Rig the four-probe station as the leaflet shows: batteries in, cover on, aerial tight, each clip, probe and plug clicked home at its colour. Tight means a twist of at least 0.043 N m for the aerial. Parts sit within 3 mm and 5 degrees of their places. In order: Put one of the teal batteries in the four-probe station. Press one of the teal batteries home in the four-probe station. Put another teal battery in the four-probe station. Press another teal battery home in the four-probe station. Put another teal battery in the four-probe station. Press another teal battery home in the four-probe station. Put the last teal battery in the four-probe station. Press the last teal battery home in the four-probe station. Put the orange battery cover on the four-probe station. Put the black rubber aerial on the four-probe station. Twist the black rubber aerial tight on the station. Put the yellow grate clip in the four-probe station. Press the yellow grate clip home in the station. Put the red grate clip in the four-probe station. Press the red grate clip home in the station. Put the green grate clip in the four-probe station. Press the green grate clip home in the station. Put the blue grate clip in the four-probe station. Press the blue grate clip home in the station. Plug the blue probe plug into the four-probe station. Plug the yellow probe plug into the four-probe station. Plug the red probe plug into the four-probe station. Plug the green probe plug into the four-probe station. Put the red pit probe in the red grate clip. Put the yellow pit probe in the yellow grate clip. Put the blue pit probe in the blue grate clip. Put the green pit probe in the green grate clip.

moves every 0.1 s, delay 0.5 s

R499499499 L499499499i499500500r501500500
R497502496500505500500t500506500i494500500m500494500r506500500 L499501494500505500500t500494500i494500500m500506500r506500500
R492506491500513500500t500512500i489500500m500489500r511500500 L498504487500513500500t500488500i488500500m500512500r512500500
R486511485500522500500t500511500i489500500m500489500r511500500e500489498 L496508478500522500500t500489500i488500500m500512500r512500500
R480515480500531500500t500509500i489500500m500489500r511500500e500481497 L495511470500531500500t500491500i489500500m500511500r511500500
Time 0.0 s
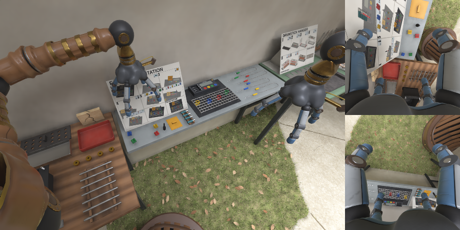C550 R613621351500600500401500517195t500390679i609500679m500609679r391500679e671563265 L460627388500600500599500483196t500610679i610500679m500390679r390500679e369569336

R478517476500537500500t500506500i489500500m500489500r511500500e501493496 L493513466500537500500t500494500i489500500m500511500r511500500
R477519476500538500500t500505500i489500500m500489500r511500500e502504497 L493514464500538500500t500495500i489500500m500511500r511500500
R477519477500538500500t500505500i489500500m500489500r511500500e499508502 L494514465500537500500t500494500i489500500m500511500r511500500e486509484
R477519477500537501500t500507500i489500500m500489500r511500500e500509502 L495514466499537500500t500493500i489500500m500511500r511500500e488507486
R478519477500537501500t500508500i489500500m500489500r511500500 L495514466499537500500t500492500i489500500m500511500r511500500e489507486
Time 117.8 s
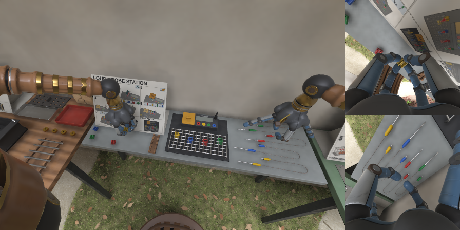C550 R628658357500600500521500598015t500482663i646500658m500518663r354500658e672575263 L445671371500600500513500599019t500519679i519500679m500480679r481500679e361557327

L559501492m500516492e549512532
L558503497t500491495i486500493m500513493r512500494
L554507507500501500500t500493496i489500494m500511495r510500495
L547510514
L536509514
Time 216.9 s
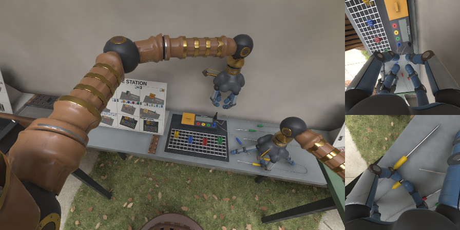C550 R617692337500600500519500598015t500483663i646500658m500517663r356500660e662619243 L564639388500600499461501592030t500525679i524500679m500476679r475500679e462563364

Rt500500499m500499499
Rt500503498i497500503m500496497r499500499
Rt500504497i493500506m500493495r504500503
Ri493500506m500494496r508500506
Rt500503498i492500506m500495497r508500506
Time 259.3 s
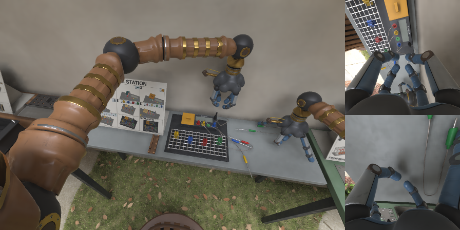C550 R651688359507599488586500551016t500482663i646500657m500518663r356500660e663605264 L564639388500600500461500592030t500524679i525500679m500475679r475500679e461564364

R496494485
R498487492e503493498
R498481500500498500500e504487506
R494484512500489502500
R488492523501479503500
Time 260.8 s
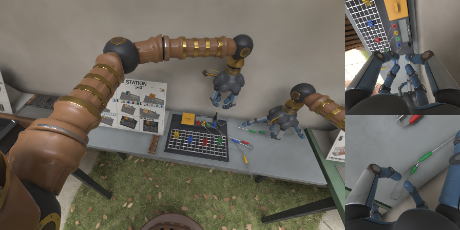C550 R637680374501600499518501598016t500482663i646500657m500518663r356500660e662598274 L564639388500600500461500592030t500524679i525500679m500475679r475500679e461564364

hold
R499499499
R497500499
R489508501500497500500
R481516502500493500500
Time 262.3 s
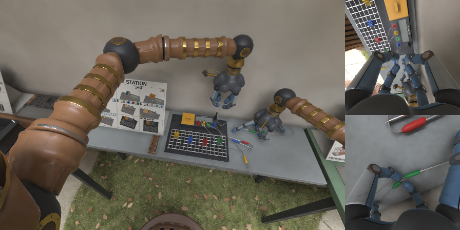C550 R627693378499600500499500600016t500482662i646500657m500518662r356500660e657605279 L564639388500600500461500592030t500524679i525500679m500475679r475500679e461564364

Rt500504500m500496500
Rt500504501m500496501
Rt500504501m500496501
Rt500504501m500496501
Rt500505500m500501500
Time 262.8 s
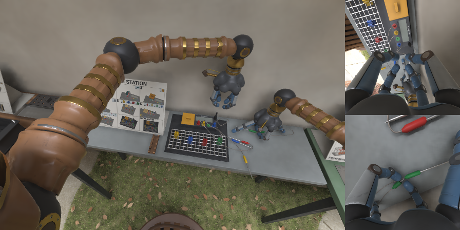C550 R627693378499600500499500600010t500485662i646500657m500515662r357500660e658605279 L564639388500600500461500592030t500524679i525500679m500475679r475500679e461564364

Rt500505500
Rt500505499
Rt500505500
Rt500505501
Rt500501498i499500501m500496498
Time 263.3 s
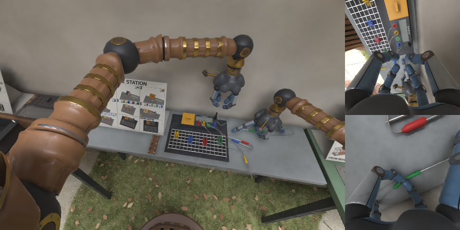C550 R627692378499600500499500600001t500491663i646500657m500511663r357500661e658604279 L564639388500600500461500592030t500524679i525500679m500475679r475500679e462564364

Rt500502496i493500506m500492495r501500501
Rt500502497r505500504
Ri492500506m500493497r506500505
Ri492500506m500494497r506500505
Ri492500506
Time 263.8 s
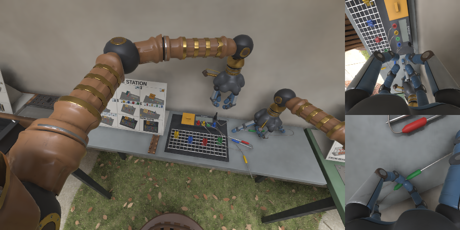C550 R627692378499600500499500600000t500496664i646500657m500515664r357500661e658604279 L564639388500600500461500592030t500524679i525500679m500475679r475500679e462564364

Ri492500505r505500504
Ri492500505
Rt500503497i492500505m500494496r506500504
Ri492500505r507500505
Ri492500505r508500506
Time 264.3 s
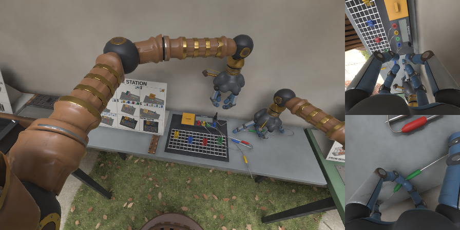C550 R627693378500600500499500600000t500495662i637500665m500512663r361500664e658604279 L564639388500600500461500592030t500524679i525500679m500475679r475500679e461564364

Ri492500505
Ri492500505r508500506
R499499499t500506495i492500505m500491493r506500505e499497505
R499496499m500490492r505500503
R499494499m500489492r503500502
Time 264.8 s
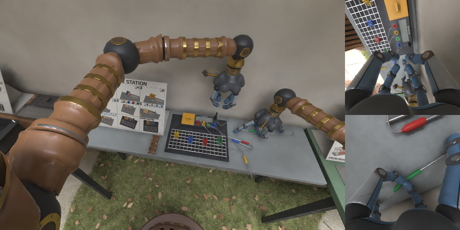C550 R627692378499600500499500600000t500495662i634500667m500511662r362500665e658604279 L564639388500600500461500592030t500524679i525500679m500475679r475500679e462564364

R499492499t500507494i493500504m500488491
R498490499i494500504
R499487499t500508493i495500503m500487490r498500498
R499481499i495500503m500486489r498500499
R499473499t500509493i496500502
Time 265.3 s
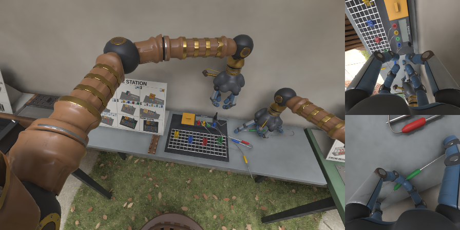C550 R627691378500600500499500600000t500495662i628500670m500511662r369500670e658603279 L564639388500600500461500592030t500524679i525500679m500475679r475500679e461564364

R499470499t500509492i496500502m500485488r497500498e503485504 L499499499
R499472499e503485504
R499480499i497500501r499500499
R499490499
hold
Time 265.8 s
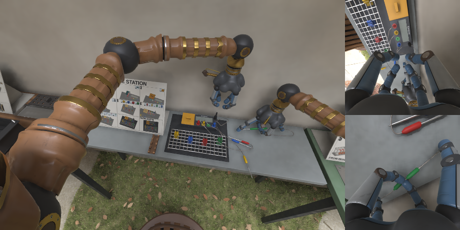C550 R627682378499600500499500600000t500496662i620500675m500511662r372500672e660599279 L564639388500600500461500592030t500524679i525500679m500475679r475500679e461564364

hold
Rr495500496
Rt500504495i508500497m500490492r490500493
Rt500494498i517500491m500499497r482500487
Rt500488500i522500487m500506500r485500489
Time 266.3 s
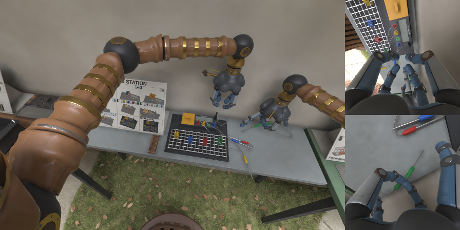C550 R627674378499600500499500600000t500496662i616500677m500511662r375500674e661594279 L564639388500600500461500592030t500524679i525500679m500475679r475500679e461564364

Rt500487502i517500489m500508502
Rt500490503i514500489m500508503r494500495
Rt500497501i509500493m500503501r493500494
hold
R500500499
R507505497
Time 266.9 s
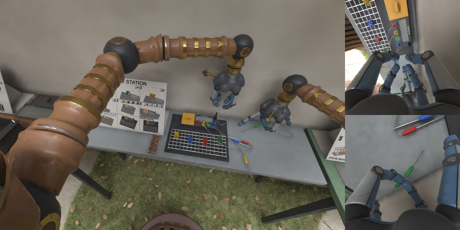C550 R627674378499600500499500600010t500485662i637500665m500515662r361500663e661594279 L564639388500600500461500592030t500524679i525500679m500475679r475500679e461564364

R516511495500500499500
R520513494
R518512495
R510506497
R502501498
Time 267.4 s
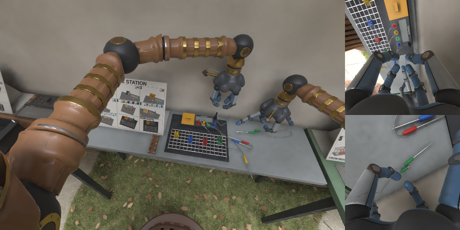C550 R628675378499600500499500600017t500482663i646500658m500518663r354500658e661595278 L564639388500600500461500592030t500524679i525500679m500475679r475500679e462564364

hold
hold
hold
R499491499e500493505
R498485500500499500500
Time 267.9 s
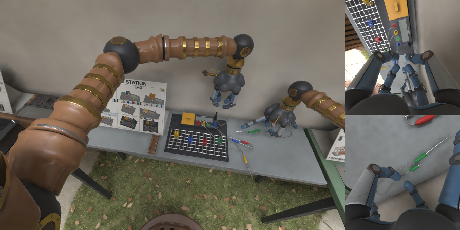C550 R636680376500600500499500600017t500482663i646500657m500518663r354500658e662597275 L564639388500600500461500592030t500524679i525500679m500475679r475500679e461564364

R494489501501497500500
R488498503502495499500
R485506504503494499500
R486510505503494500500
R491507502502496500500
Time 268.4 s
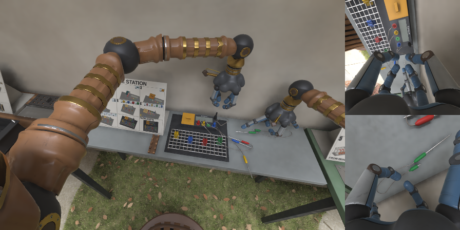C550 R636677376500600500498500600017t500482663i646500657m500518663r354500658e662595275 L564639388500600500461500592030t500524679i525500679m500475679r475500679e461564364

hold
R498499499
hold
R498500500500501500500
R493504502500506500500
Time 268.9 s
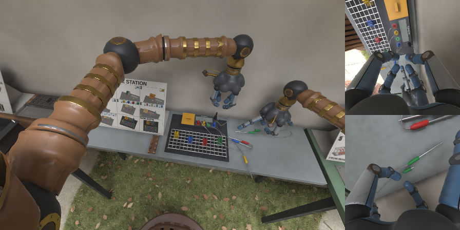C550 R630680378501600504489496599017t500482663i646500657m500518663r354500658e661597276 L564639388500600500461500592030t500524679i525500679m500475679r475500679e461564364

R486510504500512500500
R481515506500517500500e489513514
R481516507500519501500e488514514
R486515504500513501500e490513510
R493514501501505500500e493510505
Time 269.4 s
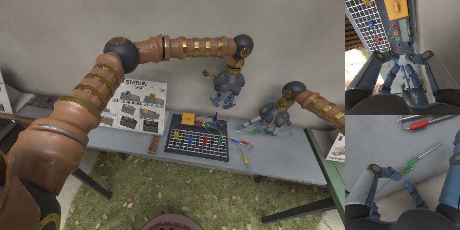C550 R629681379501600504493496600017t500482663i646500657m500518663r354500658e661598277 L564639388500600500461500592030t500524679i525500679m500475679r475500679e461564364

R498511500
R499510499
Rt500497504
Rt500495506
Rt500492508
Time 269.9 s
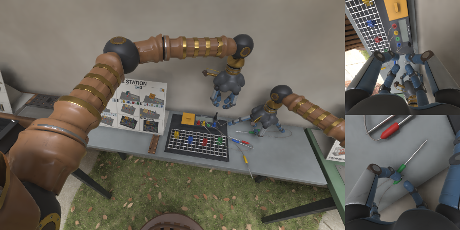C550 R622690382501600504517496598014t500483661i646500657m500517662r354500658e657605281 L564639388500600500461500592030t500524679i525500679m500475679r475500679e462564364

R499505499t500490510
Rt500489511
Rt500492510m500498501
Rt500497507m500496501
Rt500498506
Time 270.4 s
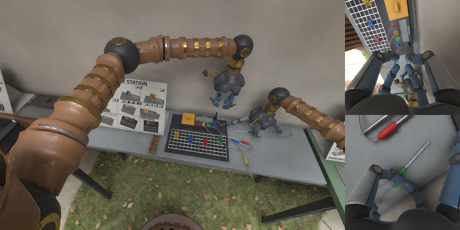C550 R622691382501600505517495598008t500489656i646500657m500517662r354500658e656606282 L564639388500600500461500592030t500524679i525500679m500475679r475500679e462564364

Rt500499506m500495500
Rt500498506m500494500
Rt500498506
Rt500498506m500495499
hold
Rt500499506
